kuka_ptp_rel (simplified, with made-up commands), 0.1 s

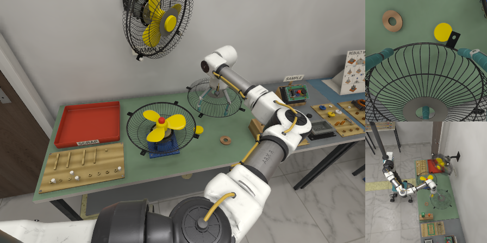R joints 87 54 -82 85 80 -89 -12, 682 -416 957, 13 -4 -99, 73 68 7, 143, tips 0 -76 201, 64 37 201, -72 41 200. Torso joints 348. Base. Camera -39 -154 1601, 69 -10 -72, -9 -99 6

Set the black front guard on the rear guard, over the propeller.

PTP_REL {A1 0.88, A2 1.21, A3 0.36, A4 4.02, A5 0.92, A6 -1.28, A7 1.73}
GRIP(128.0)
SET_torso({t1 1.1})
